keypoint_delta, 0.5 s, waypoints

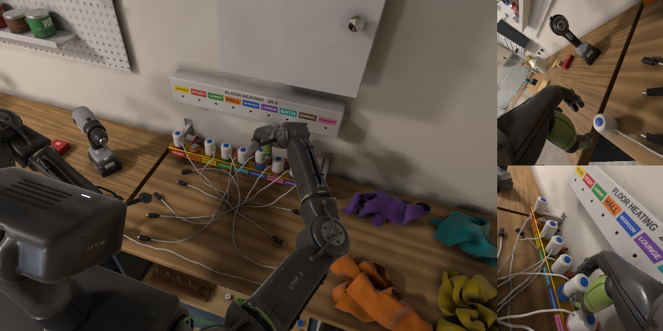R 49 731 763, -8 99 14, -43 -16 89, 28, tips 14 24 124, 23 67 125, 6 66 125, -10 43 56, -22 42 51. L -405 792 538, -22 97 1, 56 13 -82, 51, tips 14 -14 124, 23 -80 125, 6 -80 126, -10 -41 66, -22 -39 59. Base. Camera 875, 1 72 70, 100 -1 0

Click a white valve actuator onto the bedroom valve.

R501532502492498508505504482t503531489i498484495m500486495r500499500l500500500 L500500499502500497497499504t500501500i500499500r500500500l500500500 B500500500
